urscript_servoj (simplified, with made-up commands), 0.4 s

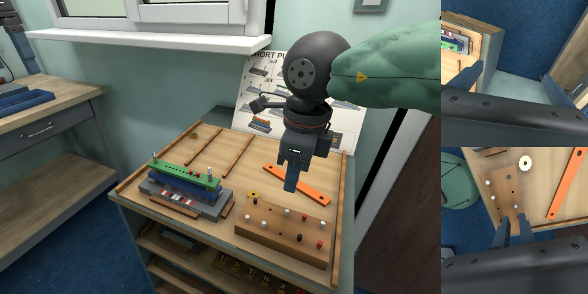R joints 124 47 -114 120 -69 81 -19, 643 -173 139, 0 1 -100, 100 -8 0, 17. L joints -8 128 26 114 130 -87 34, 589 404 325, 0 0 -100, 0 100 0, 110. Torso joints 472. Base. Camera 309 -171 431, 76 32 -56, 37 -93 -3
right: servoj([2.1713, 0.8213, -1.9821, 2.0889, -1.2029, 1.4117, -0.3310])
right: rq_move(215)
left: servoj([-0.1384, 2.2279, 0.4493, 1.9866, 2.2644, -1.5184, 0.5986])
left: rq_move(0)
set_torso([0.472])
set_base([0.000, 0.000, 0.0000])

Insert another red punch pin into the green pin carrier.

right: servoj([2.1159, 0.8917, -2.0203, 2.1202, -1.2928, 1.3881, -0.3590])
left: servoj([-0.1397, 2.2280, 0.4487, 1.9857, 2.2637, -1.5186, 0.5979])
set_base([0.000, 0.000, 0.0003])
